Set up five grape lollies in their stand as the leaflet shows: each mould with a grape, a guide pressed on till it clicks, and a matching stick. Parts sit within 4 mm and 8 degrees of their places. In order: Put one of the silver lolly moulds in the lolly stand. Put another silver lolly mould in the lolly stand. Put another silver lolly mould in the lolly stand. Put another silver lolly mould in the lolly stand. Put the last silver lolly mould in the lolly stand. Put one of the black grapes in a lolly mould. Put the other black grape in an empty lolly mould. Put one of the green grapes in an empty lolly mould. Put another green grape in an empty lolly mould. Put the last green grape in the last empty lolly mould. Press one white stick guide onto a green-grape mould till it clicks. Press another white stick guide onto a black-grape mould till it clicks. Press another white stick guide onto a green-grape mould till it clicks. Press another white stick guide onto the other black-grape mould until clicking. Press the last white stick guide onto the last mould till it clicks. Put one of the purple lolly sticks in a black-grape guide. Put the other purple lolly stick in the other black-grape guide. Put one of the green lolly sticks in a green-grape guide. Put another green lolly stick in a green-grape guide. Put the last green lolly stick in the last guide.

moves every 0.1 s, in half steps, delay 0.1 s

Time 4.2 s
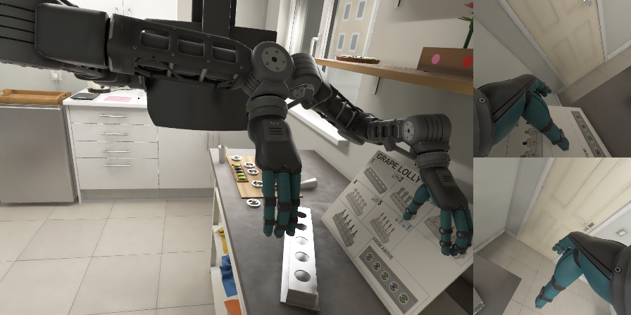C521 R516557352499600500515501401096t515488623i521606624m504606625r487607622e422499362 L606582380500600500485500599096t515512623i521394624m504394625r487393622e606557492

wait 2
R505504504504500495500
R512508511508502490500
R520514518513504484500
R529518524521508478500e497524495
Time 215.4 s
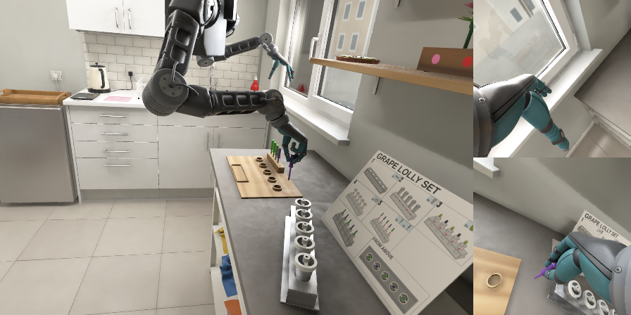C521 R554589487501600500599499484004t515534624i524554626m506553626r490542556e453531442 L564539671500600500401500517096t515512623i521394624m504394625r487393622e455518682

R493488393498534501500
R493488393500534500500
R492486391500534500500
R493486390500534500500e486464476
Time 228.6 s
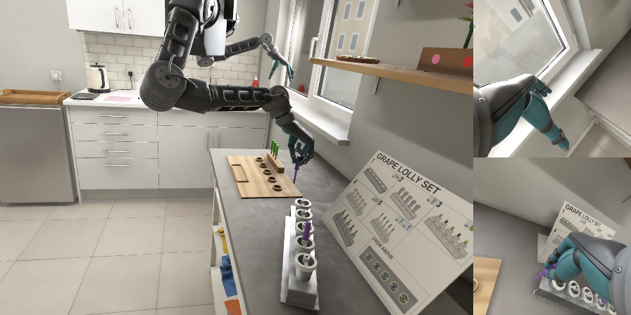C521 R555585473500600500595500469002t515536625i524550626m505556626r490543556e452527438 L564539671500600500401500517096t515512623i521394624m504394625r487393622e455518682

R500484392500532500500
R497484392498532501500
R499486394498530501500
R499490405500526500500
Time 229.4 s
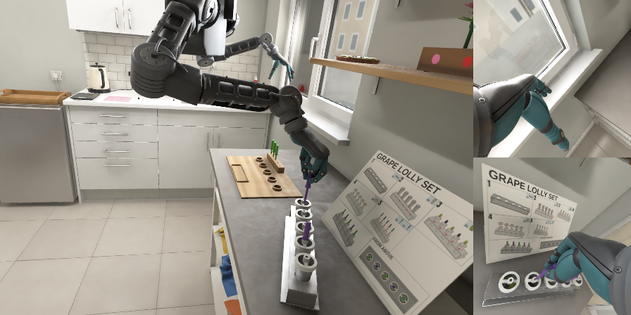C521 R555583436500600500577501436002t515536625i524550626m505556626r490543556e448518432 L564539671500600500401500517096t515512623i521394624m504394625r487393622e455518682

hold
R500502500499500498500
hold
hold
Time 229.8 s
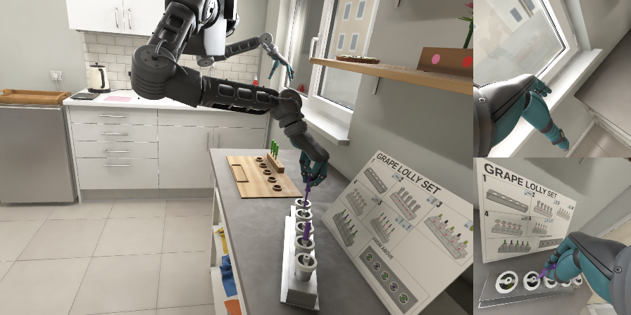C521 R555584435500600500577500436002t515536625i524551626m506556625r490543556e448518432 L564539671500600500401500517096t515512623i521394624m504394625r487393622e455518682

hold
R502502503
R502506506
R502508506e504500499
R501508502
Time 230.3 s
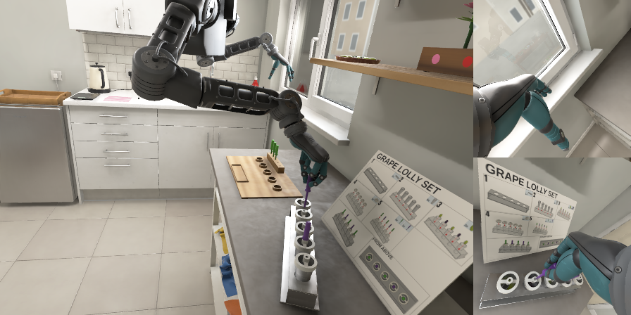C521 R555584436500600500577500436002t515536625i524551626m506556625r490543556e448519433 L564539671500600500401500517096t515512623i521394624m504394625r487393622e455518682

R502506499
R502508499502500499500
hold
hold
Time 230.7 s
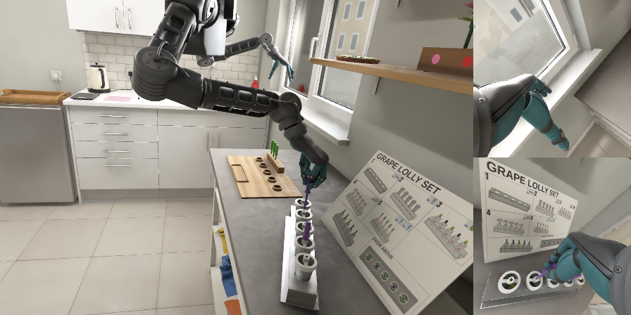C521 R556586436501600500577500436002t515536625i524551626m506556625r490543556e449519433 L564539671500600500401500517096t515512623i521394624m504394625r487393622e455518682

hold
R499504498
R499508496
R498510494t499510497
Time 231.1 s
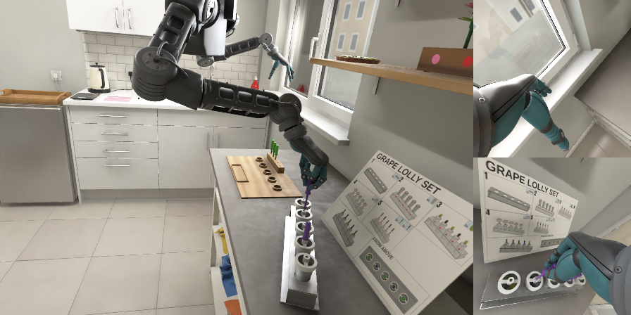C521 R556587436501600500577500436002t515536625i524551626m506556625r490543556e449519433 L564539671500600500401500517096t515512623i521394624m504394625r487393622e455518682

R501510494
R500510497
R501510502
hold
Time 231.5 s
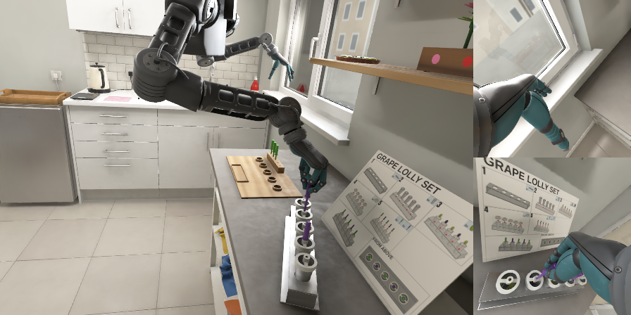C521 R556589435501600500577500436002t515536625i524551626m506556626r490543556e449520433 L564539671500600500401500517096t515512623i521394624m504394625r487393622e455518682

hold
hold
hold
R501516502
R501534502
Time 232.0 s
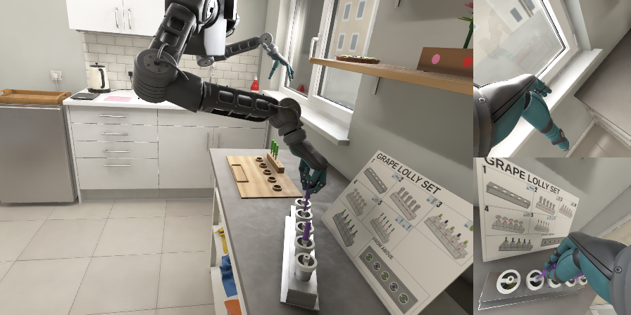C521 R556589435501600500577500436002t515536625i524550626m506556626r490543556e449521434 L564539671500600500401500517096t515512623i521394624m504394625r487393622e455518682

R500548503
R500550500498500501500
R500540500
R500524500500500500500
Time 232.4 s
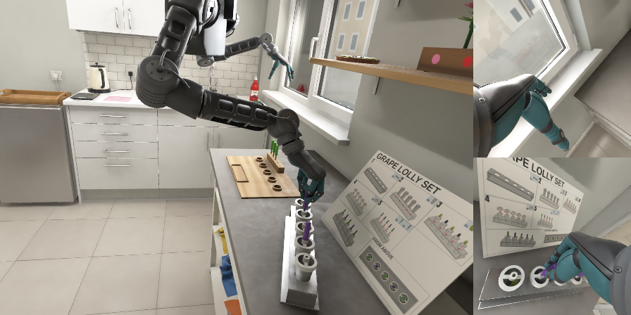C521 R556599436500600500577500436002t514536625i524550626m506556626r490543556e450526438 L564539671500600500401500517096t515512623i521394624m504394625r487393622e455518682

R499510498
hold
hold
hold
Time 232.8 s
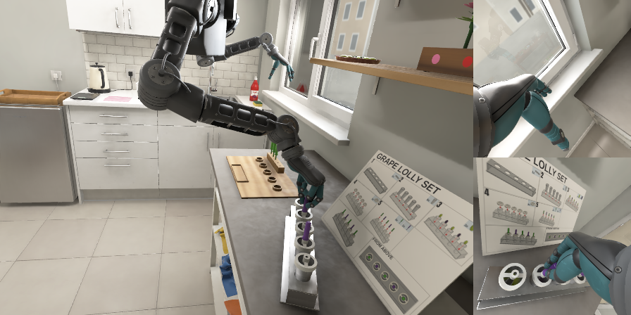C521 R556601436500600500577500436002t514536625i524550626m506556625r490543556e450526438 L564539671500600500401500517096t515512623i521394624m504394625r487393622e455518682

Rt500505499i500499500m500496499
R500500500t500501500i500499500m500499500
Rt500498500i500503501m500502500
Rt500496500i500506501m500504500
Rt500490499i500514499m500510499r500499502
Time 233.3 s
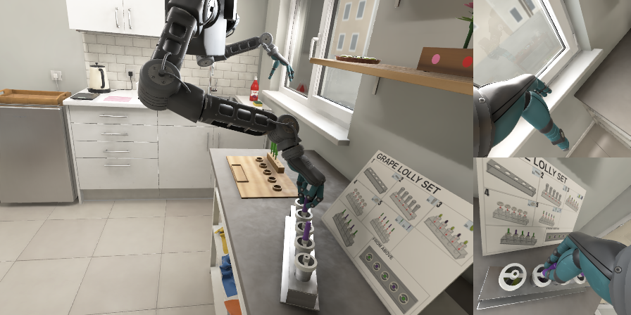C521 R556601436500600500577500436006t514534625i524552626m506558626r490543556e450526438 L564539671500600500401500517096t515512623i521394624m504394625r487393622e455518682

R498496501t500485500i500524498m500516499r500498506
R500478503t500491500i500518499m500512500r500497507
R500460507500498500500i500509500m501505500r500499506
R500452527500492500500t501500500r500500504
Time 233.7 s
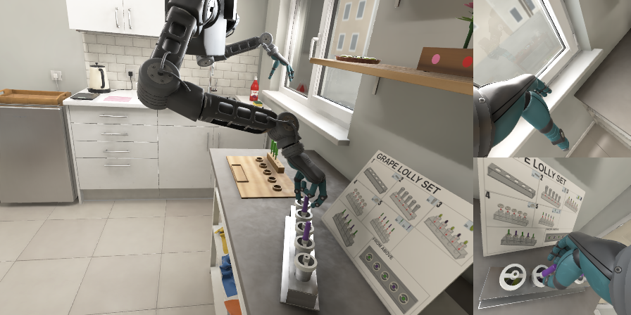C521 R556596436500600500577500436036t514521625i524573626m506573625r490540563e449524437 L564539671500600500401500517096t515512623i521394624m504394625r487393622e455518682

R499454554500484500500r500500503
R498470584500478500500i500499500e501494494
R499490606500472500500e506508505
R500504615501470502500e510522515
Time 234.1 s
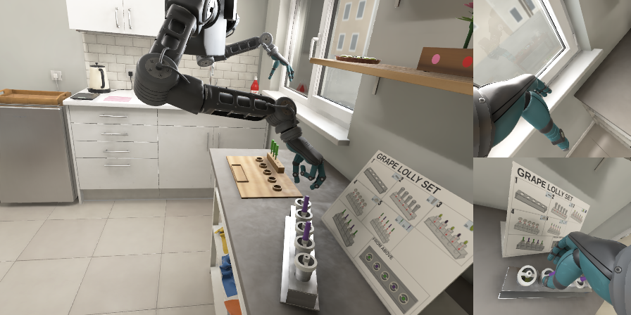C521 R555590452500600500586499449035t515522625i524572626m507572625r490540566e449523436 L564539671500600500401500517096t515512623i521394624m504394625r487393622e455518682

R500506618501468502500e513528522
R500506615500468500500e514530524
R500506618500470500500e517532527
R500506618500470500500
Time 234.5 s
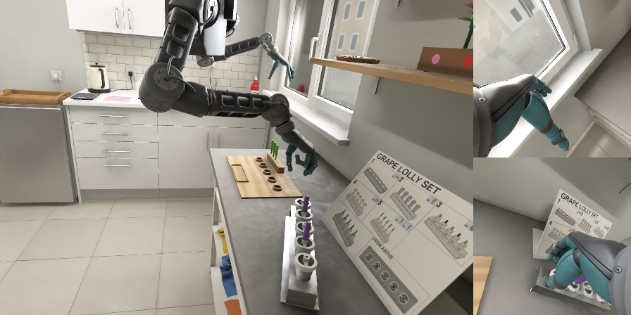C521 R555591477500600500595500469035t515522625i524572626m507572625r490540566e452530441 L564539671500600500401500517096t515512623i521394624m504394625r487393622e455518682

R500504618500468500500
R498506616500468500500
R498506616503470500500
R498506616503470500500
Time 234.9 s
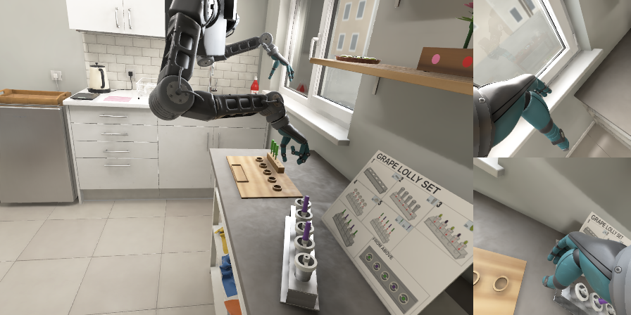C521 R555592499500600499599500489035t515522625i524572626m507572625r490540566e456535447 L564539671500600500401500517096t515512623i521394624m504394625r487393622e455518682

R498504616500468500500
R498504616500468500500e540530543
R501506616500470500500e544526545
R500506615500470500500
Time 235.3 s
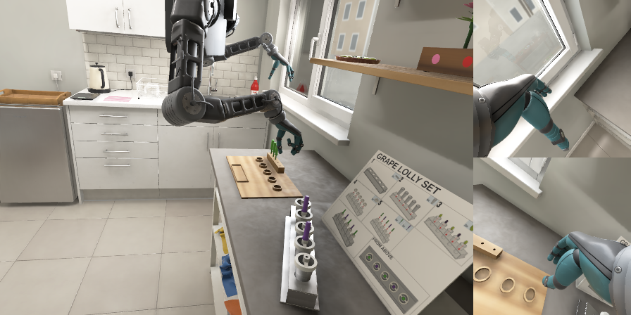C521 R555593523500600499599500512035t515522625i524572626m507572625r490540566e463543456 L564539671500600500401500517096t515512623i521394624m504394625r487393622e455518682

R500504618501468502500
R498506616501468502500
R498506616502468499500
R498506616502470499500
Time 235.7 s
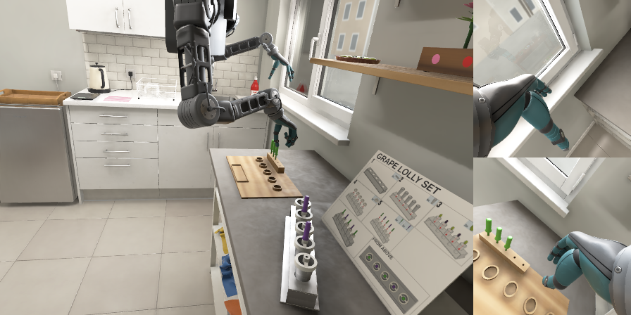C521 R554595551500600499593500537035t515522625i524572626m507572625r490540566e474549471 L564539671500600500401500517096t515512623i521394624m504394625r487393622e455518682

R498504616501470502500
R499506606501472502500
R500510590500476500500e542502549
R500520559500484500500
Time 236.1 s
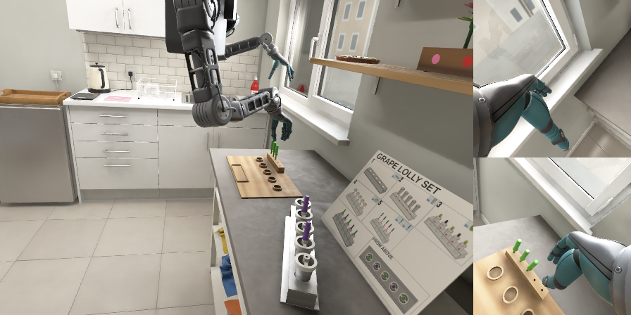C521 R554596571500600500585501553035t515522625i524572626m507572625r490540566e481550482 L564539671500600500401500517096t515512623i521394624m504394625r487393622e455518682

R502524530502492499500
R497518510
hold
R502500499500500500500
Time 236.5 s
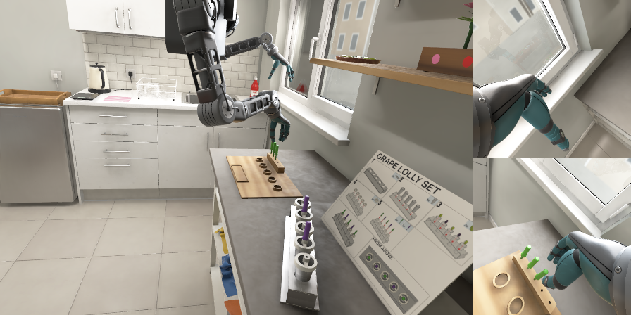C521 R554599577500600500582500558035t515522625i524572626m507572625r490540566e485550487 L564539671500600500401500517096t515512623i521394624m504394625r487393622e455518682

R502500499
hold
hold
R502508499t500506500i500494500m500495500
R503518498
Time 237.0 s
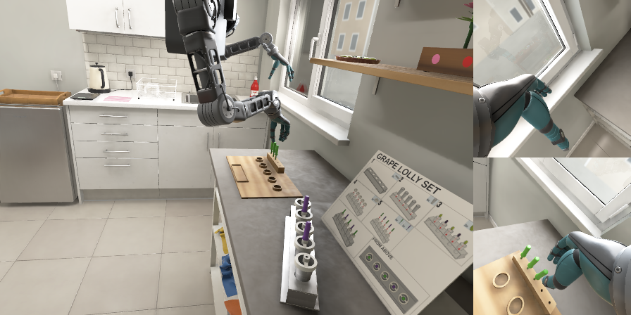C521 R554599577500600500582500558035t515522625i524572626m507572625r490540566e485550487 L564539671500600500401500517096t515512623i521394624m504394625r487393622e455518682

R503530498t500506500i500493500m500495500
R503536500t500505500i500493500m500495500
R503540500t500505500i500493500m500495500
R502536499t500505499i500493499m500495500
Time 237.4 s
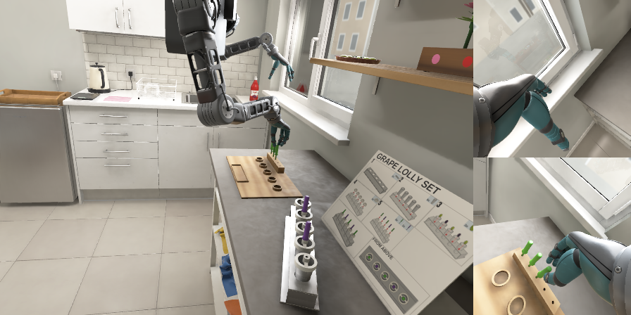C521 R555607577500600500582500558017t515530625i524561626m507564625r490540566e485551488 L564539671500600500401500517096t515512623i521394624m504394625r487393622e455518682

R500528500t500505499i500493499m500495500
R500518500t500504500i500494500m500495500
R500508500i500496500m500495500
Ri500495500m500495500
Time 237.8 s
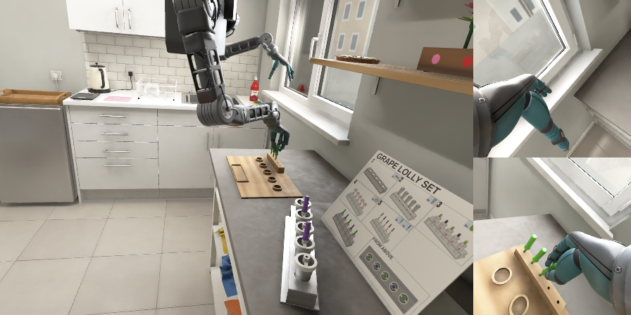C521 R555611577500600500582500558007t516534624i524554626m507559625r490540566e484551489 L564539671500600500401500517096t515512623i521394624m504394625r487393622e455518682

Rt500503499i499499499m500499499
Rt500508497i499498498m499498498r500500498
Rt501510496i499498498m499498498r500500497
Rt501509497i499496499m500496498r500500497
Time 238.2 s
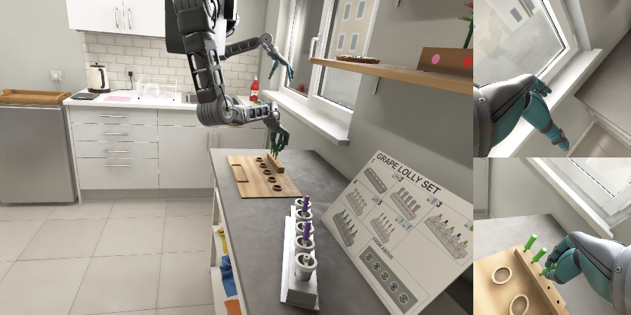C521 R555611577500600500582500558005t515536624i524553625m506558625r490540565e484551488 L564539671500600500401500517096t515512623i521394624m504394625r487393622e455518682

R500498500m500495498r500500497
R500482500t500507498r500500497
R500462500r500500497
R500442497
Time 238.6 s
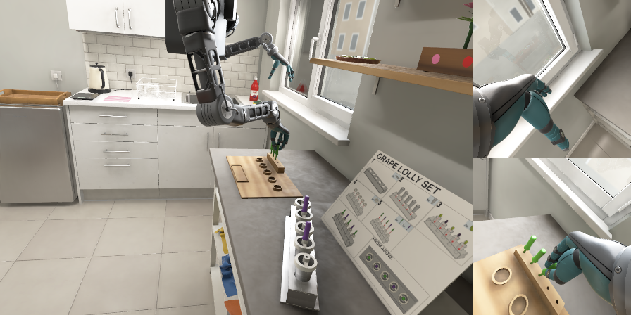C521 R555609577500600500582500558004t516536624i523552625m506558625r490540561e484551488 L564539671500600500401500517096t515512623i521394624m504394625r487393622e455518682

R499434488500502500500r500501497
R497446465500510500500
R496466439500520500500
R495480413500528500500r500501498e465496446
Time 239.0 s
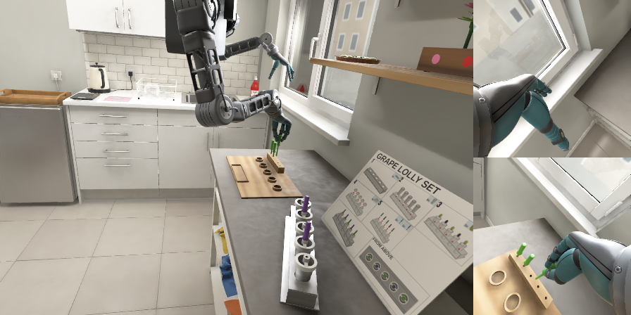C521 R555597572500600500584500554004t515536624i523552625m506558625r490541558e483550485 L564539671500600500401500517096t515512623i521394624m504394625r487393622e455518682

R494482397500532500500
R495482389500534500500
R493484390500534500500
R495484391500534500500
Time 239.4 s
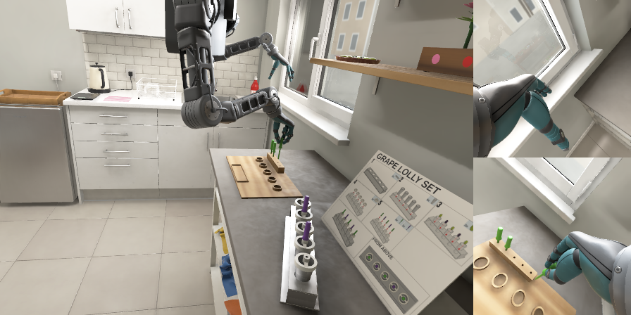C521 R554593551500600501595499533004t515536624i523552625m506558625r490542556e474549473 L564539671500600500401500517096t515512623i521394624m504394625r487393622e455518682

R495484391500536500500
R493484390498536501500
R493484390498534501500e462476449
R496484390500534500500e464472449
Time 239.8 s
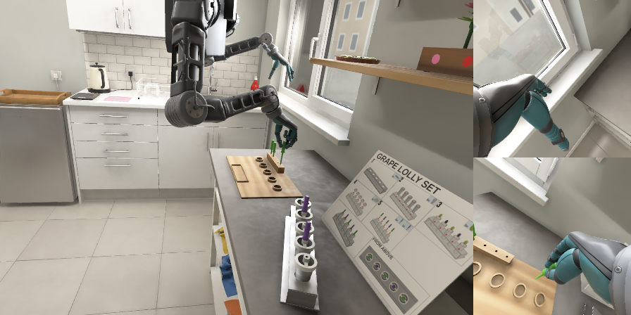C521 R552589524500600501600500505004t515536624i523552625m506558625r490542556e462544459 L564539671500600500401500517096t515512623i521394624m504394625r487393622e455518682

R495484389500534500500e463470455
R493484390500534500500e464470459
R495484391497534500500e467468460
R495484391497536500500
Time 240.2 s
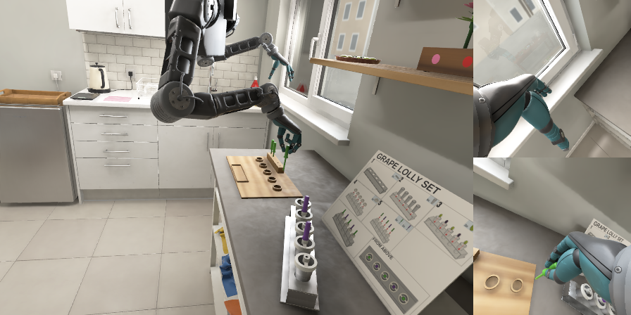C521 R551586501500600501598500480004t515536624i523552625m506558625r490542556e454538450 L564539671500600500401500517096t515512623i521394624m504394625r487393622e455518682

R495484391500536500500
R493484390500534500500
R495482389500534500500
R495482389500534500500e481466469
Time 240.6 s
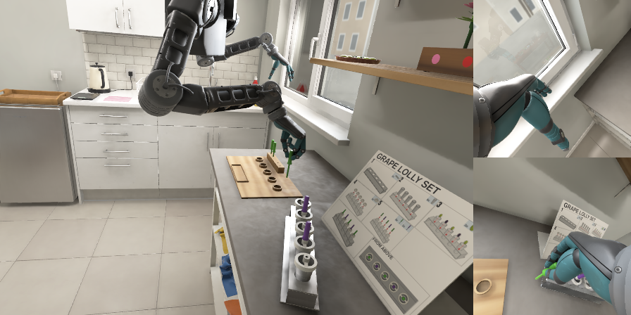C521 R550583481501600501591500458004t515536624i523552625m506558625r490542556e449532445 L564539671500600500401500517096t515512623i521394624m504394625r487393622e455518682

R493484390498536501500e483468473
R493482390498536501500e487472478
R495484391500534500500e487474482
R496484390500534500500e490478485
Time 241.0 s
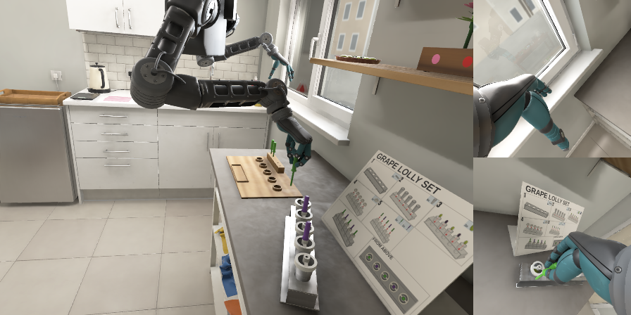C521 R549579457500600501577500436004t515536624i523552625m506558625r490542556e445525439 L564539671500600500401500517096t515512623i521394624m504394625r487393622e455518682

R495482389500536500500e492482489
R493482390500536500500e496486491
R493484390498534501500e500490490
R496482390498534501500e506494491
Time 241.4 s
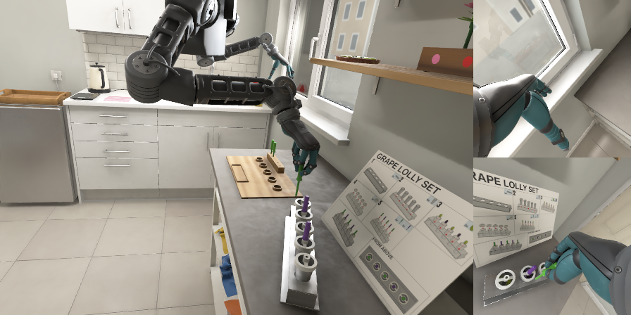C521 R548576434500600501558501419004t515536624i523552625m506558625r490542556e443521436 L564539671500600500401500517096t515512623i521394624m504394625r487393622e455518682

R496482390499534498500e513496494
R495482391499534498500t499507498r500501500e514494492
R492488391498534501500
R496502393498534501500
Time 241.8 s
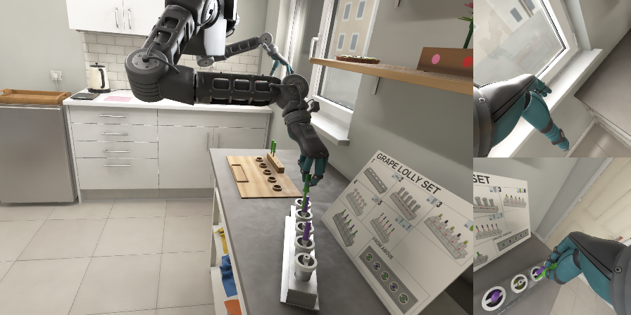C521 R547572407501600501534500406004t515536624i523552625m506558625r490543556e446520434 L564539671500600500401500517096t515512623i521394624m504394625r487393622e455518682

R496522400500532500500
R494542411500528500500
R496552425500524500500
R498548452498516501500
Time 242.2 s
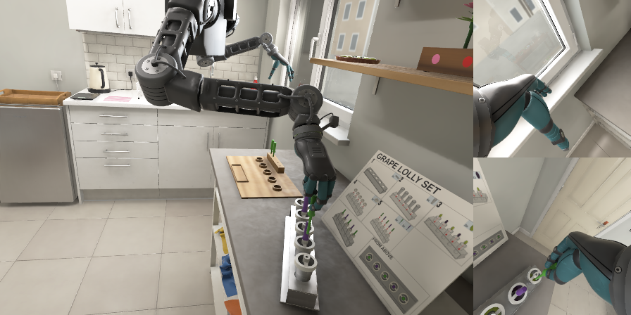C521 R546578390500600501515501401004t514536624i523552625m506558625r490543556e452522434 L564539671500600500401500517096t515512623i521394624m504394625r487393622e455518682

R499540478497508500500
R501524494
Re500498497
hold
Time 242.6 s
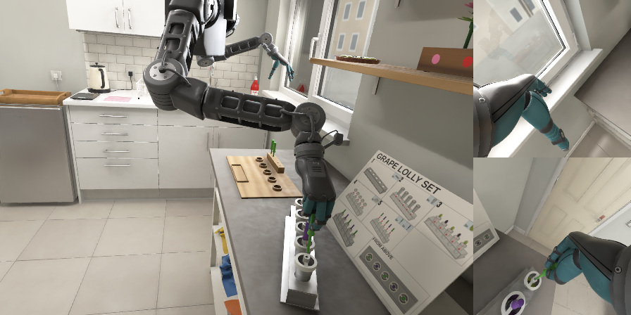C521 R546585385501600500510500400004t514536624i523552625m506558625r490543556e456525436 L564539671500600500401500517096t515512623i521394624m504394625r487393622e455518682

hold
hold
R502502503497500502500
R505504504496500505500
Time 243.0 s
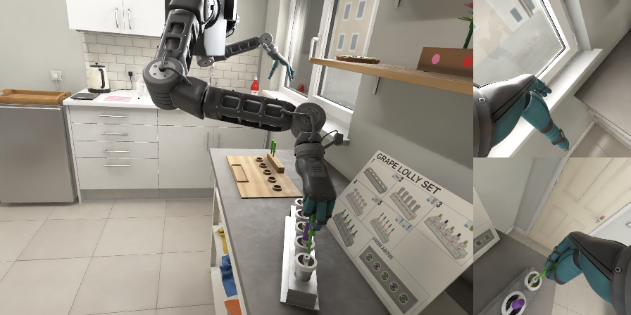C521 R546585385500600500510500400004t514536624i523552625m506558625r490543556e456524435 L564539671500600500401500517096t515512623i521394624m504394625r487393622e455518682

R505506504
R500506500
hold
R499502498
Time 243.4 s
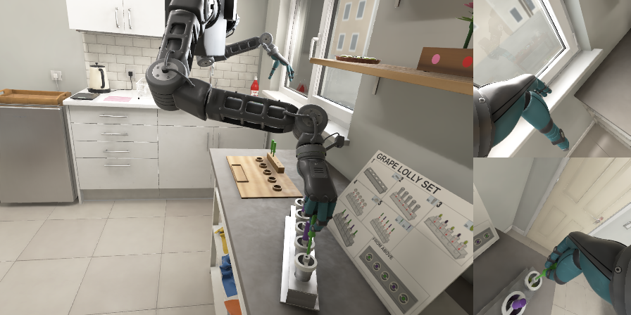C521 R546586386498600498510499400004t514536624i523552625m506558625r490543556e457525436 L564539671500600500401500517096t515512623i521394624m504394625r487393622e455518682

Rt501508498
hold
hold
R500504500
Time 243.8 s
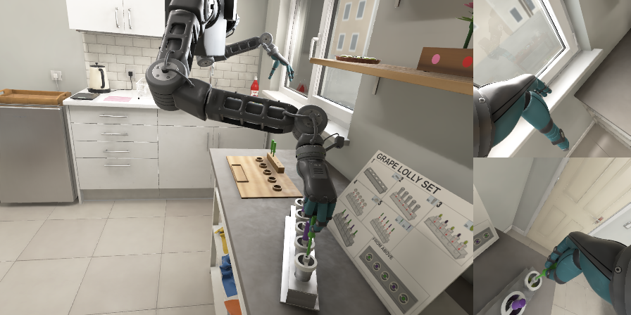C521 R546586386498600498510499400004t515536624i523552625m506558625r490543556e457525436 L564539671500600500401500517096t515512623i521394624m504394625r487393622e455518682

R499508498
R498510497
R498508497
R500510500
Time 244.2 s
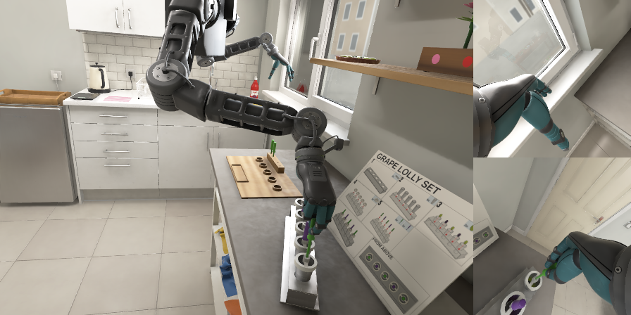C521 R546588385498600498510499400003t515536624i523552625m506558625r490543556e457525436 L564539671500600500401500517096t515512623i521394624m504394625r487393622e455518682

R501510502
R501506502
hold
hold
R500500500
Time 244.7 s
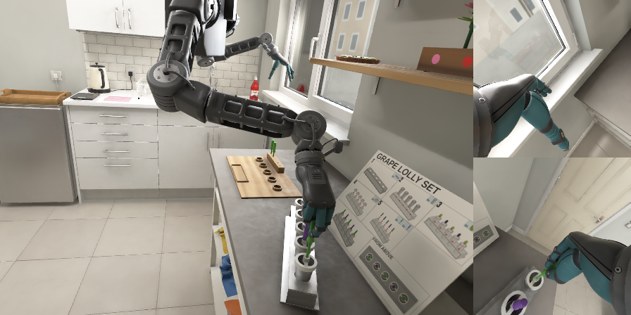C521 R546589385498600498510499400003t515536624i523552625m506558625r490543556e458526437 L564539671500600500401500517096t515512623i521394624m504394625r487393622e455518682

hold
R500502500
R500514500498500501500
R500530500
R500544500497500500500
R498552501
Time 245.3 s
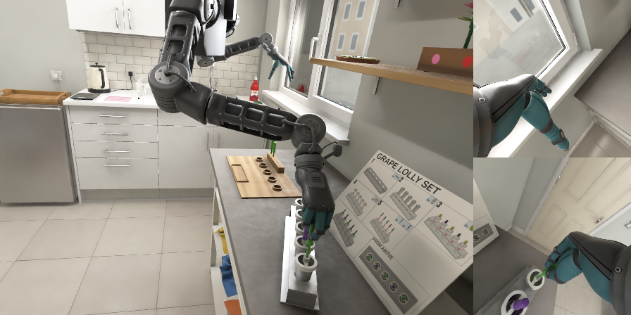C521 R546593385498600498510498400003t515536624i523552625m506558625r490543556e459528438 L564539671500600500401500517096t515512623i521394624m504394625r487393622e455518682

R498542501
R500526500
hold
R500504500
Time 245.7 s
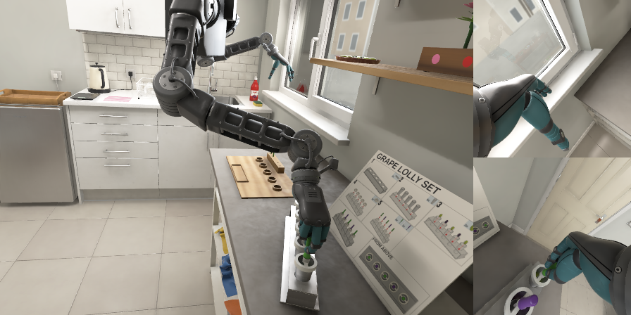C521 R546601385498600497510497401003t515536624i523552625m506558625r490543556e460530440 L564539671500600500401500517096t515512623i521394624m504394625r487393622e455518682

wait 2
Rt501506498i500498499
R500500500t500502500i500499500m500498500
Rt500499500i500501500m500501500
R500498500t500497500i500503500m500503500
Rt500495500i500505500m500505500
